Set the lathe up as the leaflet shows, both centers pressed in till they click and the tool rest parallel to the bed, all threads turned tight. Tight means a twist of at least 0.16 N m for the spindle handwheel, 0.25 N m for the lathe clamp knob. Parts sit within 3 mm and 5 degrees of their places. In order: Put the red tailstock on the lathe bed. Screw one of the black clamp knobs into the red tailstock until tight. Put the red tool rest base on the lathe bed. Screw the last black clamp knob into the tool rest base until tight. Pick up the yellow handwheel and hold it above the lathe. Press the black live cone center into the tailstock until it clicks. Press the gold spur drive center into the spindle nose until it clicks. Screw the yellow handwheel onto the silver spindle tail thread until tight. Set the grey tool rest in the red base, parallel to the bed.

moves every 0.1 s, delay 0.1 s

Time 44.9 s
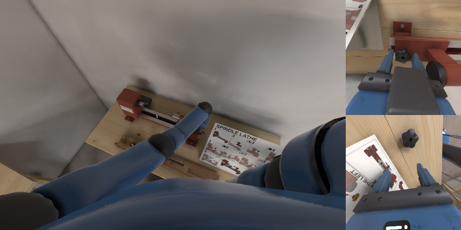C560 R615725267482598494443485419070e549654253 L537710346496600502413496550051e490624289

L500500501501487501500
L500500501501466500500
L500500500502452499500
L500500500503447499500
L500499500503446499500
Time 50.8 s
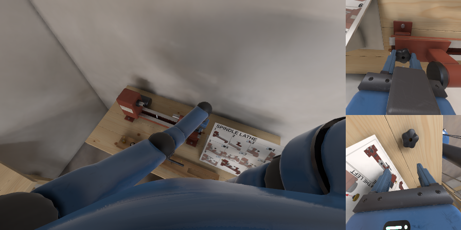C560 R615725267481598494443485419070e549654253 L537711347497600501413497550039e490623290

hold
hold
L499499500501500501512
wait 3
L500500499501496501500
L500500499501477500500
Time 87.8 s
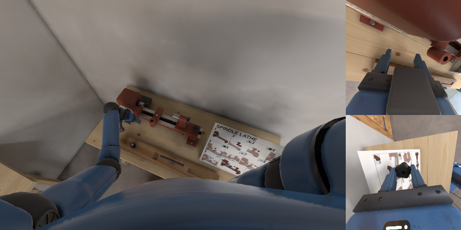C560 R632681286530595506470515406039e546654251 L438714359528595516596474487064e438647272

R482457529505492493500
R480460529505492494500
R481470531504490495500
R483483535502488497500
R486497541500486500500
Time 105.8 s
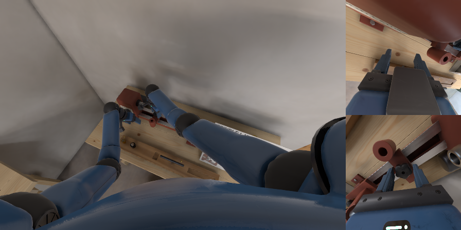C560 R473709373500600500428500569051e515624310 L438714359528595516596474487064e438647272

R500500499500449499500
R500499499500449499500
R500500500500450500500
R500500500500450500500
R500499500500449500500
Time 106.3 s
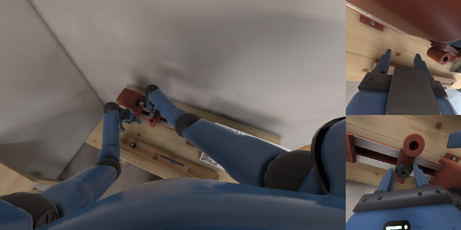C560 R473710373500600500402500481051e515624310 L438714359528595516596474487064e438647272

R500499500500449500500
R500500500500449500500
R500500499500449499500
R500500499500449499500
R500500500500449500500
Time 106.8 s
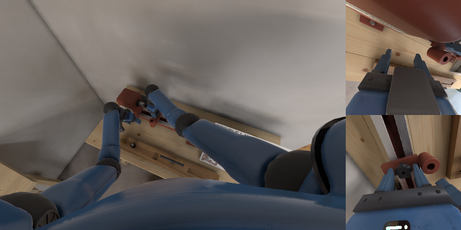C560 R473710373500600500461501408051e515624310 L438714359528595516596474487064e438647272

R500499500500449500500
R500499500500450500500
R500500500500450500500
R501500500500449500500
R500500500500449499500
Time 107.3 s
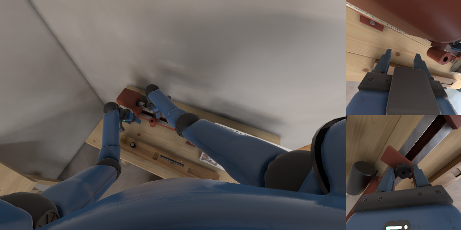C560 R473710373500600500553500415051e515624310 L438714359528595516596474487064e438647272

R500500500500452499500
R500499500500470500500
hold
R500500499500499500500
hold
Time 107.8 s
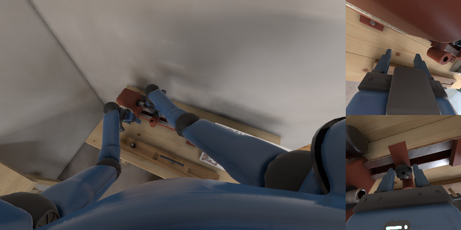C560 R473710373500600500590500456051e515624310 L438714359528595516596474487064e438647272

R500499500500500500460
R500499500500500500460
R500500500500500500460
R500500500
hold
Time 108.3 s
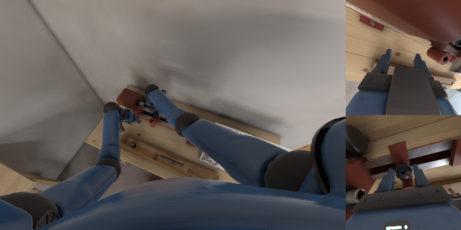C560 R473710373500600500590500456048e515624310 L438714359528595516596474487064e438647272

R500499500500500500460
R500499500500504500500
R500499500500522500500
R500499500500540500500
R500499500500549500500
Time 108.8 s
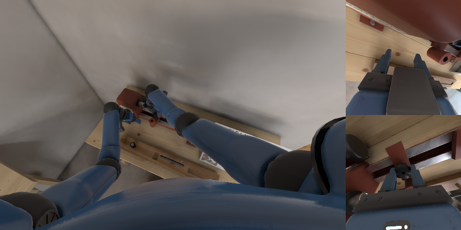C560 R473710373500600500578500437039e515624310 L438714359528595516596474487064e438647272

R500499500500551500500
R500499500500551500500
R500499500501551500500
R500499500501551500500
R500499500501551500500
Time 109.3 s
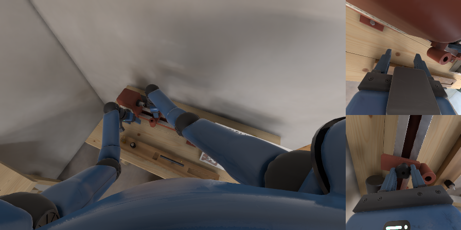C560 R473710373500600500493500400039e515624310 L438714359528595516596474487064e438647272

R500499500501551500500
R500499500501551500500
R500500500501551500500
R500500500501551500500
R500500500501551500500
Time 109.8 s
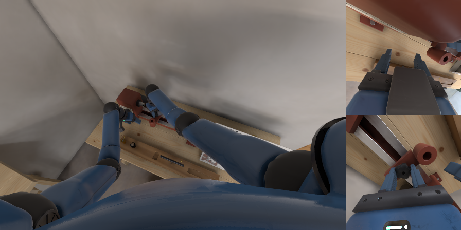C560 R473710373500600500414500449039e515624310 L438714359528595516596474487064e438647272

R500500500501551500500
R500500500501551500500
R500500500501551500500
R500500500500551499500
R500500500500551499500
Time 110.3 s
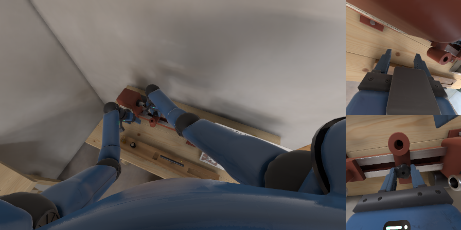C560 R473710373500600500409500542039e515624310 L438714359528595516596474487064e438647272

R500500500501551499500
R501500500500551499500
R501500500500551500500
R501500500500551500500
R500500500500551500500
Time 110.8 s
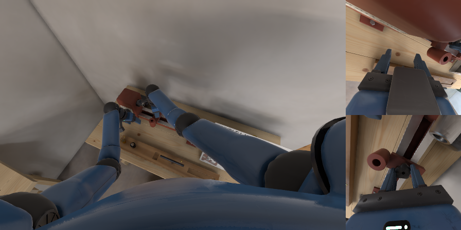C560 R473710373500600500483500599039e515624310 L438714359528595516596474487064e439647272

R500500500500551500500
R500500500500552500500
R500500500500548500500
R500500500500529500500
R500500500500510500500
